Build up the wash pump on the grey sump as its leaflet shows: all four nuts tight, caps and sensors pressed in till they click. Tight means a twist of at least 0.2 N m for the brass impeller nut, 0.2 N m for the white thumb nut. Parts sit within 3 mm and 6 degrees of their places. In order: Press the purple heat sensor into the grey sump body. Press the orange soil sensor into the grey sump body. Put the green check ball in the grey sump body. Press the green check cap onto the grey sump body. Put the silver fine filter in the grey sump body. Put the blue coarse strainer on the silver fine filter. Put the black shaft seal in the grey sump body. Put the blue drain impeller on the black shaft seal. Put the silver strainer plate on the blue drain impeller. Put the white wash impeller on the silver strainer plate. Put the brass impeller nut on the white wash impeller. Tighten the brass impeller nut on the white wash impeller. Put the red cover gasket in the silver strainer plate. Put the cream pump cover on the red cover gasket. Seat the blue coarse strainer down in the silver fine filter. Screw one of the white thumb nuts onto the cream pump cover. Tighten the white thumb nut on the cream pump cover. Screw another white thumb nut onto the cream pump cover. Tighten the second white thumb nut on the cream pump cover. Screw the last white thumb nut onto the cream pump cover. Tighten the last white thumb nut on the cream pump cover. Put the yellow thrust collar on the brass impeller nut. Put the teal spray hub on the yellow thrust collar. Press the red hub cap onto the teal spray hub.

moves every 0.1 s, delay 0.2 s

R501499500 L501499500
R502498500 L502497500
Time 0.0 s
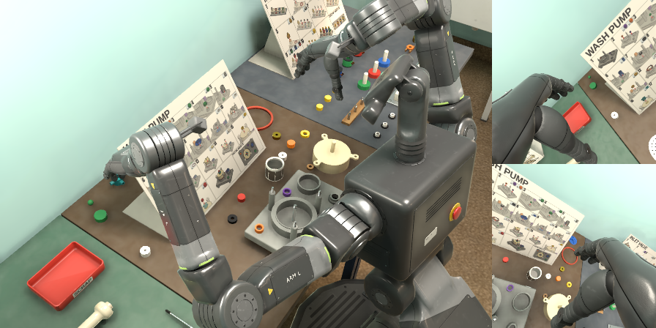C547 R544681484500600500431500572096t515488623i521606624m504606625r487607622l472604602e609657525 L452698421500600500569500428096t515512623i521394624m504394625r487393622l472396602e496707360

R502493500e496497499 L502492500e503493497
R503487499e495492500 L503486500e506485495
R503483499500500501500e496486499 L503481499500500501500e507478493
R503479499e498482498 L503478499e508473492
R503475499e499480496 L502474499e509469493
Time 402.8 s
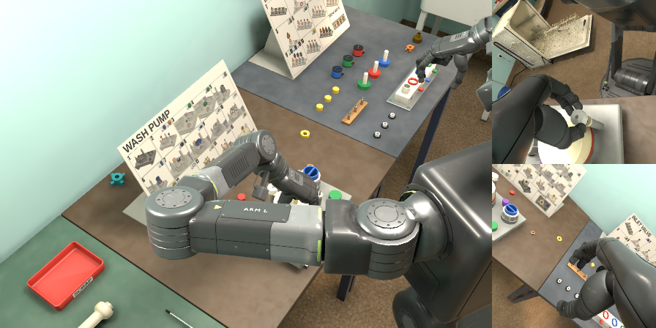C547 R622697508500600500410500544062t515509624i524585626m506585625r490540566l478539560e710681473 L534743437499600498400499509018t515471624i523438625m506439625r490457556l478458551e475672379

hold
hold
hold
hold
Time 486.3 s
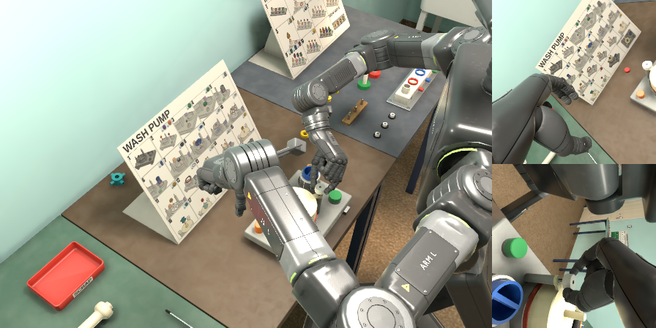C547 R550743462469580449581495442011t513529624i515564625m507544565r490542558l479541552e596705553 L496697414500600500550500413062t515492624i524415625m507415625r490459566l478461560e542656323

hold
hold
R501501501
R501503501
R501503501
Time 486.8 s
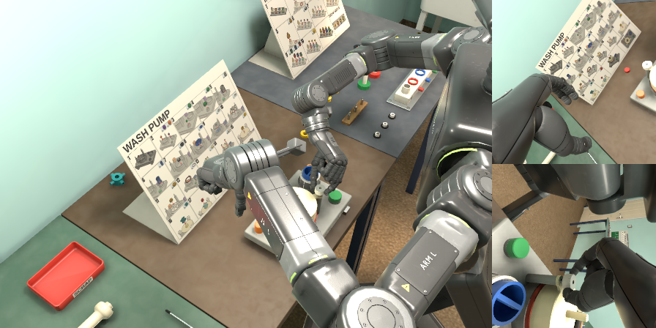C547 R551744462469580449581495442011t513529624i515564625m507544565r490542558l479541552e597706552 L496697414500600500550500413062t515492624i524415625m507415625r490459566l478461560e542656323

hold
hold
Ri501493498m500500501l500500501
Rt501504499i501495499
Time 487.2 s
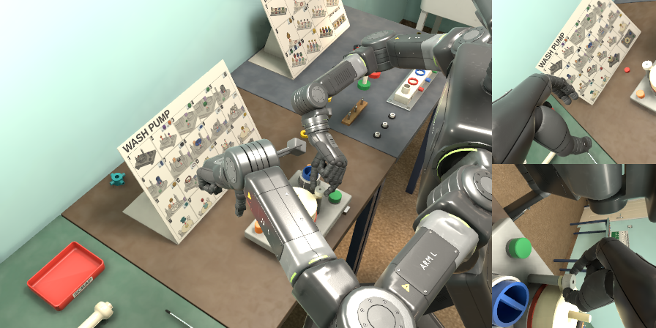C547 R551745462469580449581495442011t513529624i515565625m507544565r490542558l478541553e597706552 L496697414500600500550500413062t515492624i524415625m507415625r490459566l478461560e542656323

Rt500501500i500498500l501500500
Rt500499500i500501500m500500499l500500499
Rt500499500i500501500
Rt500498500i500502500
R501499500t500497500i500502500
Rt500494500i500505500m500500502r500500501l501500501
Rt501495500r500499504l501498503
Rm500499507r500499505l501499505
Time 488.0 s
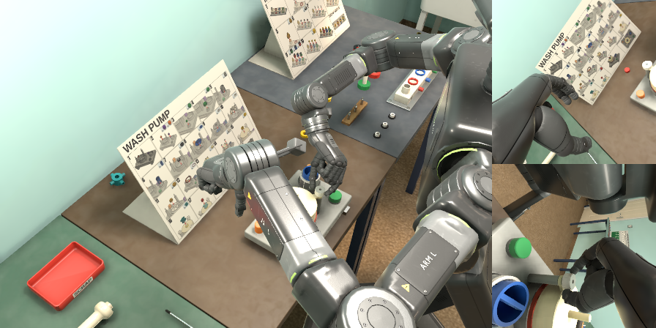C547 R551745462469580449581495442017t513525625i515569626m507544565r490542558l478541552e597706552 L496697414500600500550500413062t515492624i524415625m507415625r490459566l478461560e542656323

Rm499499507r500500503l500499504
Rt501500500r500500502l500500503
Rr500500502
R501498501m500500502l500500502
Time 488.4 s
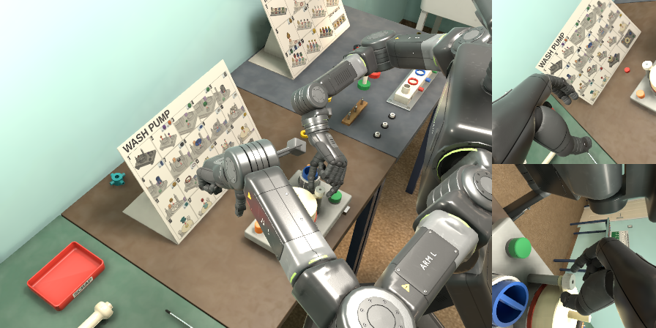C547 R551745462469580449581495442021t514522625i515572626m506543573r490541563l479539558e597706552 L496697414500600500550500413062t515492624i524415625m507415625r490459566l478461560e542656323

R501494501r500500502
R501489501501500500500r500499501
R500489499506500497500r500499501
R500492498512500493500
R499494497515500490500
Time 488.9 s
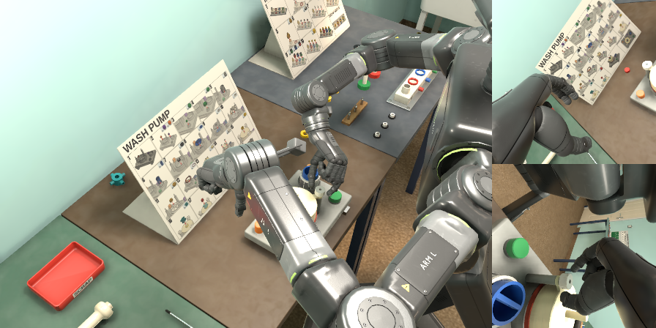C547 R551743462469581450581495442021t515522625i515572626m506543574r490541565l478539559e595704552 L496697414500600500550500413062t515492624i524415625m507415625r490459566l478461560e542656323

R499495497515501490500e470484488
R499495497515501490500
R499495498515501491500
R499495498515500491500
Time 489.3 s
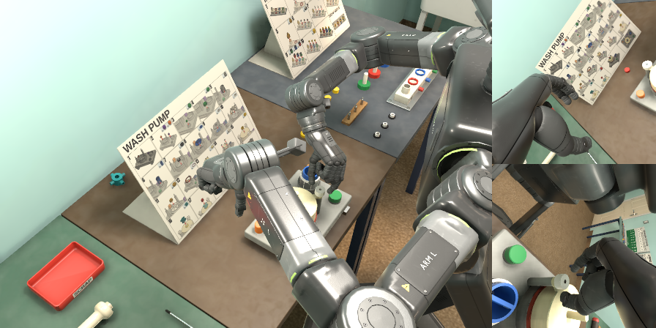C547 R550741461480593468580497440021t515522625i515572626m506543574r490540566l478539559e583699548 L495697414500600500550500414062t515492624i524415625m507415625r490459566l478461560e542656323

R500496497515500490500
R500496497515500490500
R499496497515501491500
R500497499509501495500
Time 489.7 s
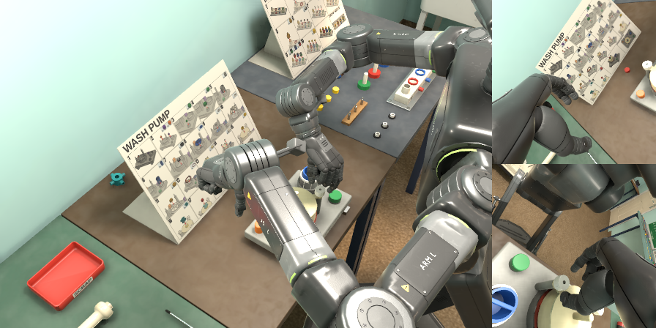C547 R550740461494599489580498440021t515522625i515572626m506543574r490540566l478539559e573694540 L496697414500600500550500413062t515492624i524415625m507415625r490459566l478461560e542656323

R501498500504500498500
hold
hold
hold
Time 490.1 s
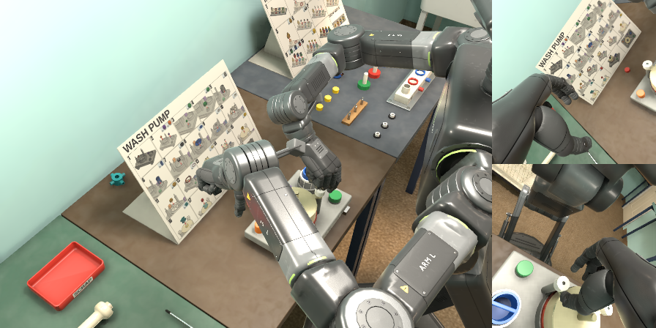C547 R550739460500600500579500439021t515522625i515572626m506543574r490540566l478539559e569692536 L495697413500600500550500413062t515492624i524415625m507415625r490459566l478461560e542656323

hold
R501500500
hold
R502500500
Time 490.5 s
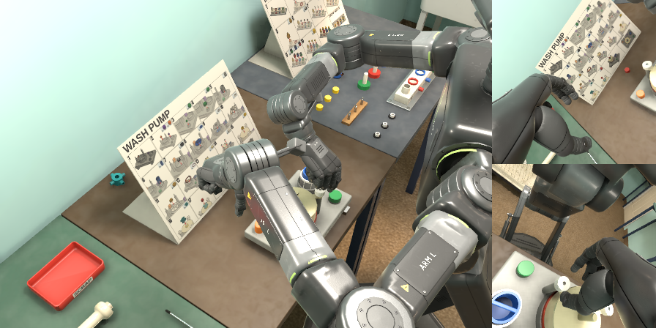C547 R550739460500600500579500439021t515522625i515572626m506543574r490540566l478539559e569692536 L495697414500600500550500413062t515492624i524415625m507415625r490459566l478461560e542656323

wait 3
Rt500499500i500501500
Rt500492501i501510501m500501511
Rt500480501i503521501m499512533
Rt500471499i504527499m498542547
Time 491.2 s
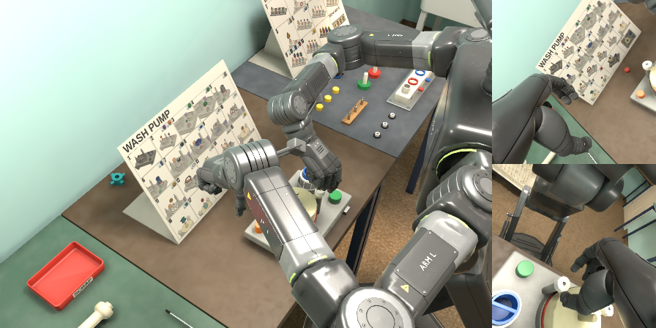C547 R550739460500600500579500439024t515520625i516575626m506543577r490540566l478539559e569692536 L495697414500600500550500413062t515492624i524415625m507415625r490459566l478461560e542656323

Rt501474497i506520498m500555538
Ri506513497m501548516
Rm502527502
hold
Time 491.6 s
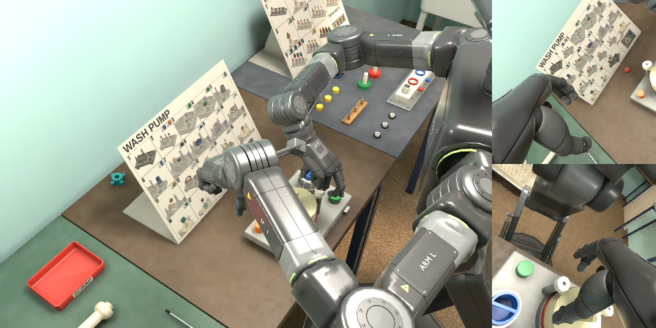C547 R550739460500600500579500439095t515490623i522603625m505595626r490540566l478539559e569692536 L496697414500600500550500413062t515492624i524415625m507415625r490459566l478461560e542656323

hold
Rt499511502i500492502m500494500
Rt499516502i500486502m500489500
Rt500516501i500486501m500489500
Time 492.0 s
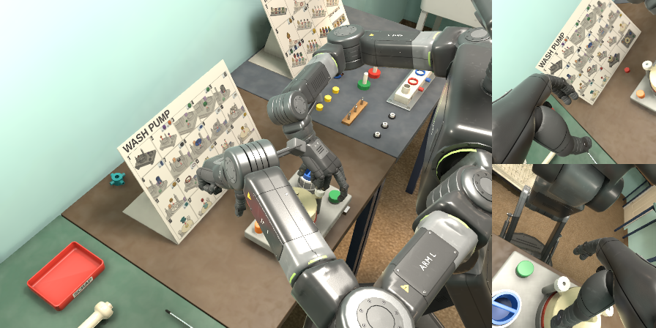C547 R550739460500600500579500439096t515490623i524604625m506604626r490540566l478539559e569692536 L495697414500600500550500413062t515492624i524415625m507415625r490459566l478461560e542656323

Rt500511500i500490500m500489500
Rt500510500i500491500m500488500
Rt500513500i500490500m500488500
Rt500513500i500491500m500488500
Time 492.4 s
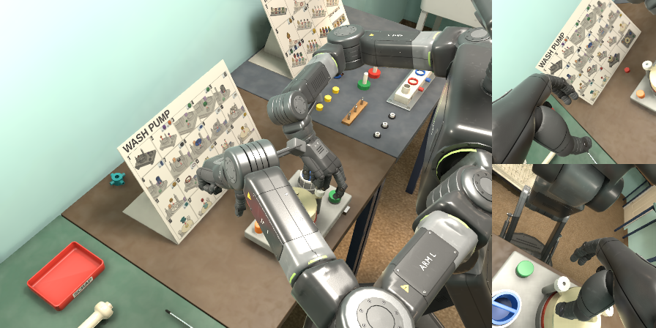C547 R550739460500600500579500439066t515508625i524588626m506589626r490540566l478539559e569692536 L496697414500600500550500413062t515492624i524415625m507415625r490459566l478461560e542656323

Rt500510500i500490500m500488500
Rt500502500i500495500m500495500
Rt500502500i500494500m500495500
Rt500502499i500496499m500498499
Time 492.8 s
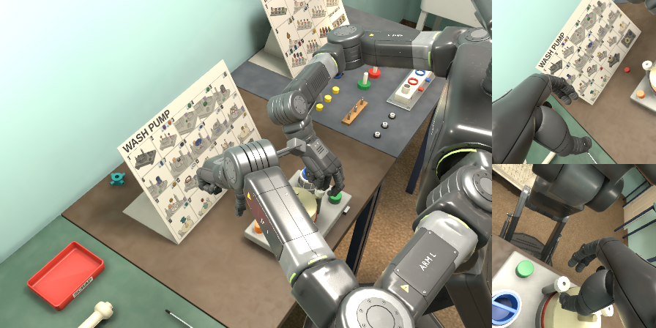C547 R550739460500600500579500439040t515520625i524576626m506575626r490540566l478539559e569692536 L495697414500600500550500413062t515492624i524415625m507415625r490459566l478461560e542656323

Rt500501500m500498500
R501502501t500502500i500497500m500498500
R501509501t500506499i500496499m500497499r500500499l501500499
R501514500t500501500i500501500m500499500r500500501l501500500
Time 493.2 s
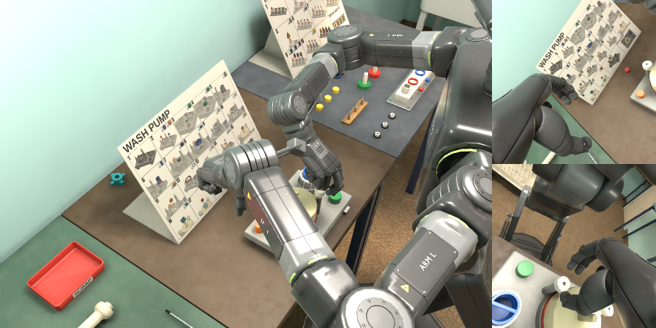C547 R550740460500600500579500439036t515522624i524572625m506573625r490540566l478539559e570692536 L496697414500600500550500413062t515492624i524415625m507415625r490459566l478461560e542656323

R502513500t500498500i500502500r500500501
R502509500l500500501
R501504501
hold
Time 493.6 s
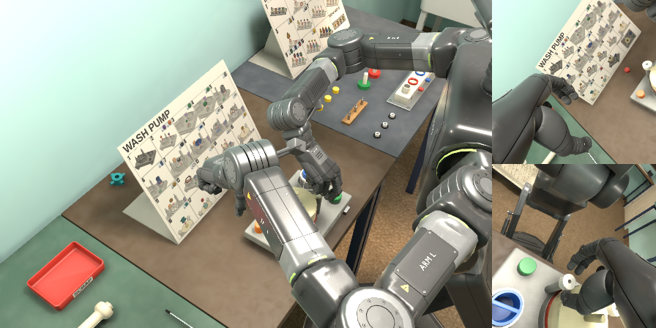C547 R550745460500600500579500439035t515522624i524572625m506572625r490540566l479539559e570695535 L495697414500600500550500413062t515492624i524415625m507415625r490459566l478461560e542656323

hold
Rt500505500i500495500m500495500
hold
Rt500505500i500495500m500495500
Rt500504500i500495500m500495500
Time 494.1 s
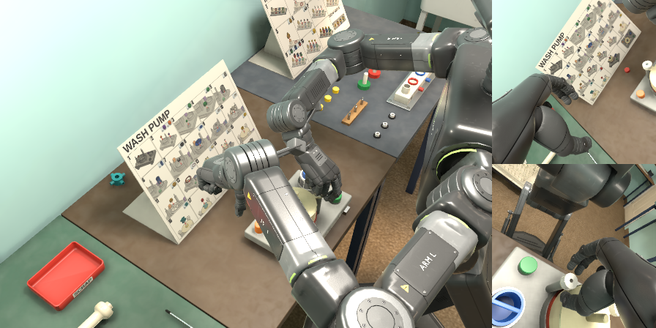C547 R550745460500600500579500439031t515524624i524569625m506569625r490540566l479539560e570695535 L495697414500600500550500413062t515492624i524415625m507415625r490459566l478461560e542656323

Rt500504500i500495500m500495500
Rt500501500i500495500m500495500
Rt500499500i500495500m500495500
Rt500502499i500499499m500499499
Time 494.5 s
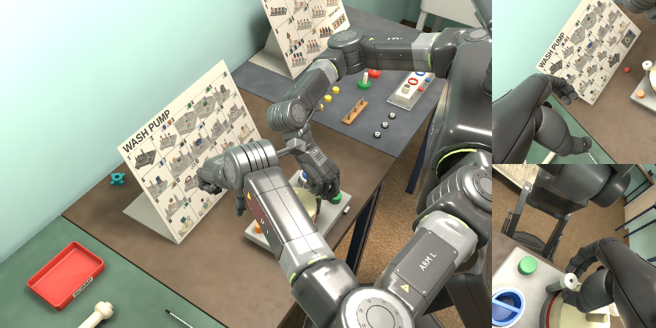C547 R550745460500600500579500439021t515528624i524564626m506563626r490540566l479539560e570695535 L495697414500600500550500413062t515492624i524415625m507415625r490459566l478461560e542656323

Rt501508498i499497499m500498498r500500498l500500499
R501500501t501514497i499496499m500496498r500500497l500500497
R501499501499510500500t501514497i499494499m500495498l501500497
R502499500500529500500i499493498m500494498r500500497e517501520
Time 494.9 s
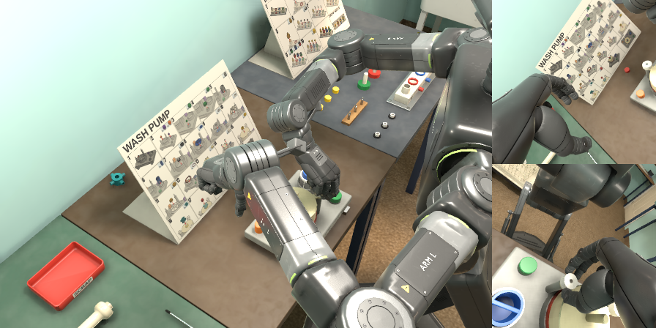C547 R550745460500600500579500439019t515528624i524563625m506562625r490540565l479539559e570695535 L496697414500600500550500413062t515492624i524415625m507415625r490459566l478461560e542656323

R502500501500545500500r500500497l501501497
R502500501500552500500r500500497
R502499501499553500500r500500497l500500498
R502499500500552500500t504513497r500500497l500500498
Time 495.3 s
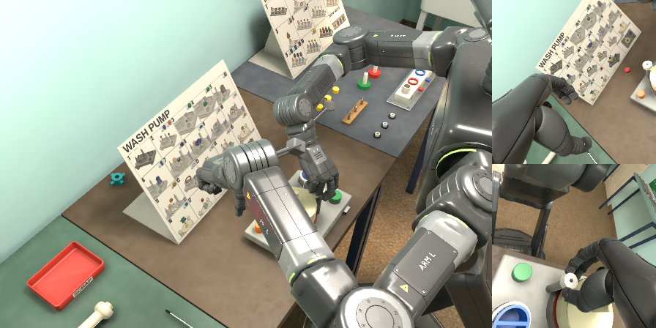C547 R550745460500600500545500411018t514529624i524562625m507562625r490540562l479540555e580696546 L495697414500600500550500413062t515492624i524415625m507415625r490459566l478461560e542656323

R502500500500550500500e529510517
R502500500500551500500r500501497l500501498e528522507
R502500500500551501500
R502500500500553501500
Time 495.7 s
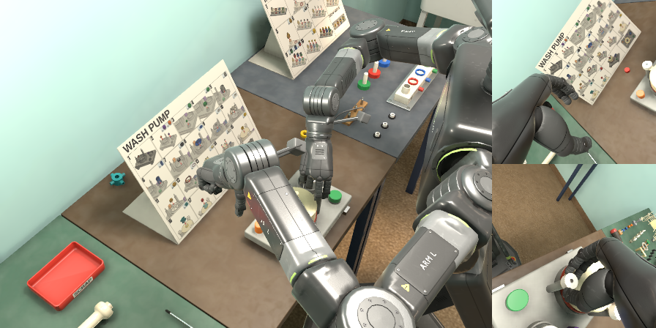C547 R550745461501600500476501403018t513529624i524562625m507562625r491540559l479540553e591700552 L495697414500600500550500414062t515492624i524415625m507415625r490459566l478461560e542656323

R502500500500553501500t505513496r499501499l500501499
R502500499500554500500
R502500499500553500500e491537461
R502500499500554500500r500502499
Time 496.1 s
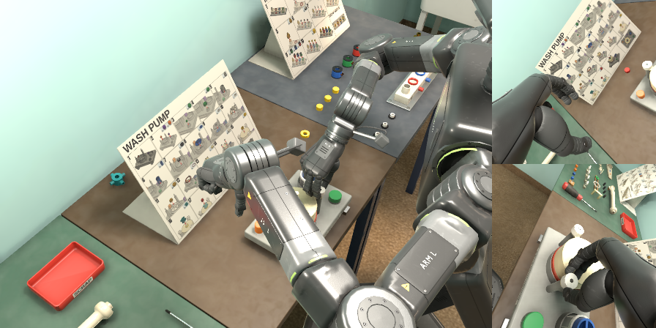C547 R550745461500600500417500445017t514529624i524562625m507562625r490541557l478541551e596714546 L496697414500600500550500414062t515492624i524415625m507415625r490459566l478461560e542656323

R502499499501550500500e483530450
R502499498501535500500
R501499498501520500500
R501499497500512500500e486497487
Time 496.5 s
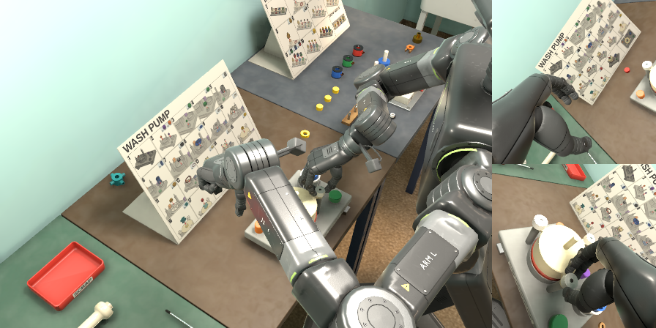C547 R550745461500600499401500512018t514530624i524562625m507562625r490543556l478542551e591725529 L496697414500600500550500413062t515492624i524415625m507415625r490459566l478461560e542656323

R501499496500511499500e461466502
R501499498501511499500t506512497m499493497e448447507
R501499499501512499500e453447502
R501499499501512499500e462455495
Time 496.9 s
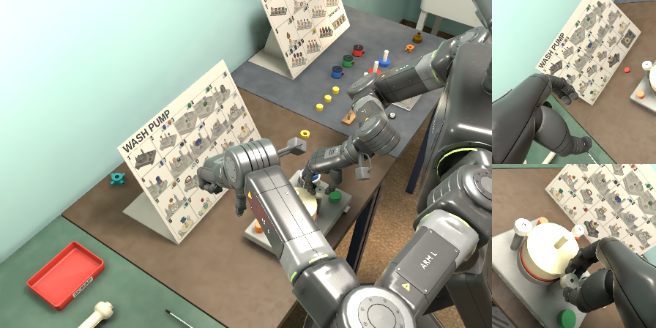C547 R550745461499600499405500530018t513530624i524562625m506563625r490543556l478542551e579715529 L496697414500600500550500413062t515492624i524415625m507415625r490459566l478461560e542656323

R501499498500512499500e469461491
R501499498500515499500e469460485
R501499498500525499500e464450473
R501499499501535500500m500494498e464448464
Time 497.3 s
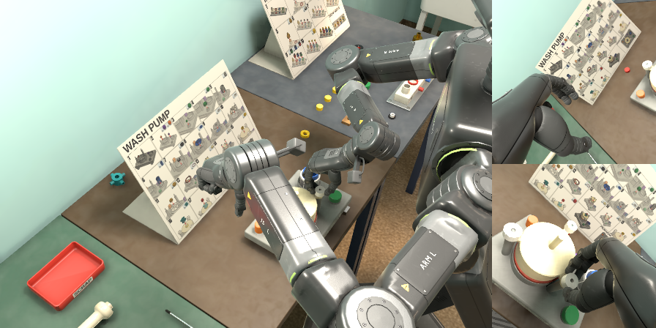C547 R550745461500600499411500547017t514530624i524562625m506562625r490543556l478542551e566698527 L496697414500600500550500413062t515492624i524415625m507415625r490459566l478461560e542656323

R501499499501531500500t503505499i499496499m500497499e475461469
R501499499501516500500t499500500i500499500m500501500e488479482
R500499499500491499500t499499500i500501500e494475498
R500500500500466499500t500498500i500501500m500501500
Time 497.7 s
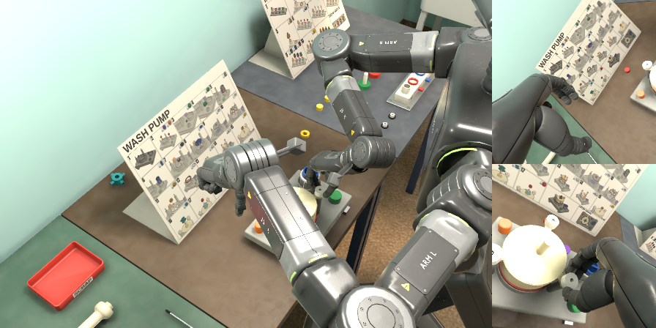C547 R550745461499600500436500577018t514530624i524563626m506562625r490543556l478542551e556683516 L495697413500600500550500413062t515492624i524415625m507415625r490459566l478461560e542656323

R501499500500450500500t501497500i500502500m500501500
R502499501501445500500t501496500i500503500m500503500e513472536
R501498501500444500500t501495500i500506500m500507500r500499502l501498502
R501499501500444500500m501506499r500498506l500498505
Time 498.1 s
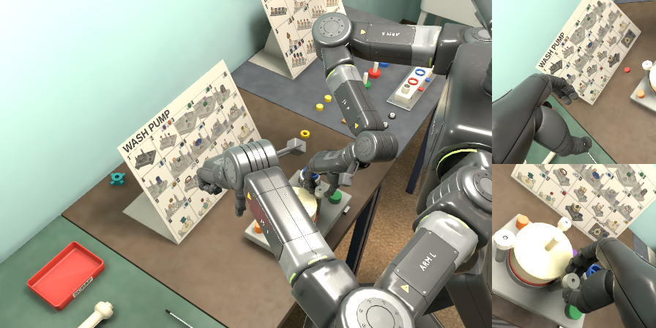C547 R550745460500600499408500539023t514527624i524565626m505565626r490543556l478542551e558671525 L496697414500600500550500413062t515492624i524415625m507415625r490459566l478461560e542656323

R501499501500444501500m501504500r500498504l500499504e525465537
R501499501499444501500m501501500r500497504l500499503
R500498501499444500500r500498504l500500502e518455514
R500498501499445500500
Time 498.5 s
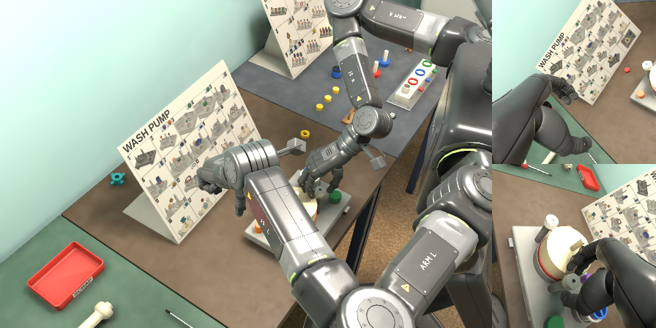C547 R550746460500600501407500462033t515523624i524570626m506571625r490541560l478540555e568658540 L496697414500600500550500413062t515492624i524415625m507415625r490459566l478461560e542656323

R499498501500444500500l501500502
R499499501499445500500r500500502
R498498500499447500500r500501501l500500502e485466455
R500499501499451500500r500501501l500500502e486485465
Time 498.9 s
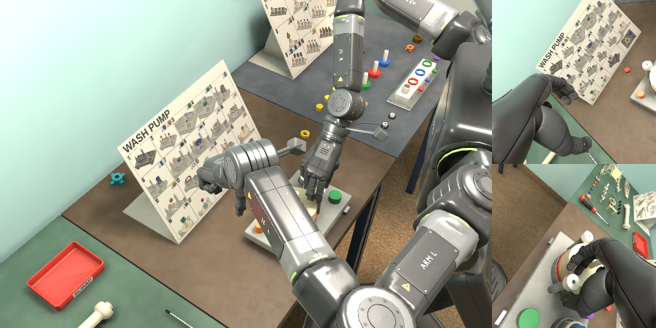C547 R550745460500600500461500408033t515523624i524570626m507571625r490539564l479539558e567638532 L496697414500600500550500414062t515492624i524415625m507415625r490459566l478461560e542656323

R501499502500452500500r500501501e487502477
R502500501500450500500e487517488
R502500501501447500500e486529493
R501500501501445500500e486537496
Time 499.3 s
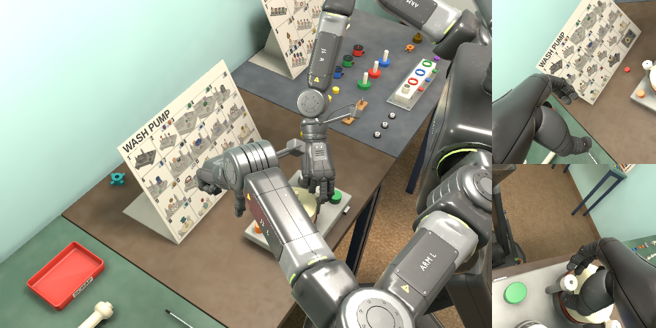C547 R550745460500600499531499405033t515523624i524571626m507571625r490540566l479539560e562637523 L495697413500600500550500414062t515492624i524415625m507415625r490459566l478461560e542655323

R500499501501445500500e486542494
R501499500500445500500e486546490
R501499500500452500500e489539488
R501499500500470500500e493524490
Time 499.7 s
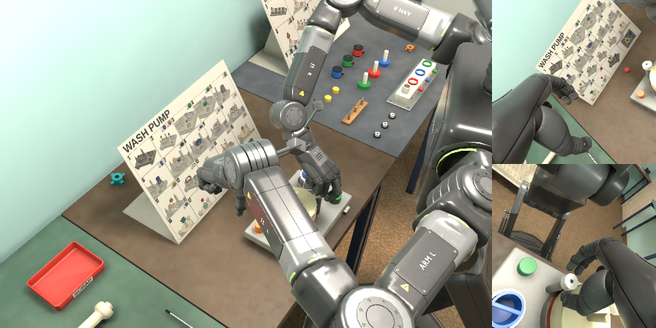C547 R550745461500600500588500453033t515523624i524571626m507571625r490540566l479539560e557653521 L495697414500600500550500413062t515492624i524415625m507415625r490459566l478461560e542656323

hold
hold
R502499499500500500500
Rt500503500i500494499m500496500
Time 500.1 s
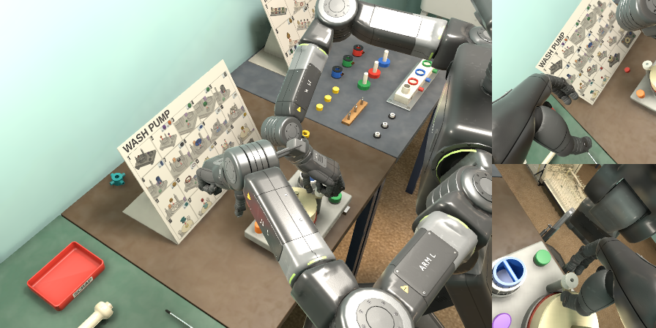C547 R550745461500600500599500487033t515523624i524571626m507571625r490540566l479539560e555659518 L495697413500600500550500414062t515492624i524415625m507415625r490459566l478461560e542656323

Rt500504500m500495500e500505501
R501500501500499500500i500494500m500495500
R502500501t500503500i500496500m500495500
Rt500503500i500496500m500495500
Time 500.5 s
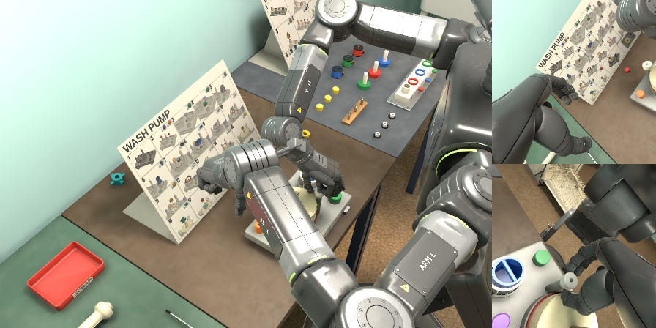C547 R550745460500600500599500487026t515526624i524565625m507567625r490540566l479539560e555660519 L495697414500600500550500413062t515492624i524415625m507415625r490459566l478461560e542656323

Rt500503500i499500500m500495500
Rt500499500m500495500
R501499501500507501500i500501500m500497500
R501499501500526501500t500505499i500496499m500498499r500500499
